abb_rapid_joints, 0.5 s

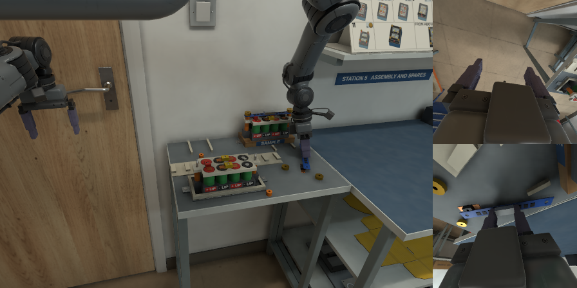R joints 49 54 -97 43 -54 -2 24, 346 -641 25, -18 -20 -96, 87 -49 -6, 39. L joints 1 -2 -13 106 -5 -107 18, 418 146 174, 0 0 -100, 0 -100 0, 94. Torso joints 583. Base. Camera -325 -77 507, 83 -27 -49, -30 -95 2
T_ROB_R: MoveAbsJ [49.1,54.0,-97.3,43.3,-53.6,-1.6,23.8], vmax, fine, tool0;
T_ROB_R: g_MoveTo 38.9;
T_ROB_L: MoveAbsJ [0.6,-1.6,-12.9,106.0,-4.8,-107.0,17.5], vmax, fine, tool0;
T_ROB_L: g_MoveTo 94.0;
Set_torso [582.5];
Set_base [0.0,0.0,0.0];

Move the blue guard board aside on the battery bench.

T_ROB_R: MoveAbsJ [51.7,65.9,-103.8,61.5,-42.7,-7.3,11.9], vmax, fine, tool0;
T_ROB_R: g_MoveTo 0.0;
T_ROB_L: MoveAbsJ [0.7,-1.6,-12.8,106.1,-4.8,-107.1,17.5], vmax, fine, tool0;
Set_torso [581.7];
Set_base [-0.2,-0.2,0.0];
